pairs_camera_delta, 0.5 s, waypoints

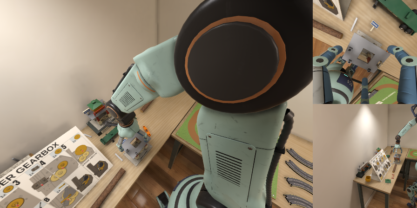R -120 170 587, 0 66 75, 60 -60 53, 119, tips 0 -67 147, 59 34 147, -59 34 147. Base. Camera 719, 0 -67 -74

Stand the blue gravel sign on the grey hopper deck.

position x=-35 y=-28 z=+13 rotation rx=+0.6 ry=-4.3 rz=-4.5 grip=-36 thumb thumb_x=+0 thumb_y=+12 thumb_z=-1 index index_x=-19 index_y=-11 index_z=-1 middle middle_x=+19 middle_y=-11 middle_z=-1 | base forward=+0 left=+0 turn_left=+0.0
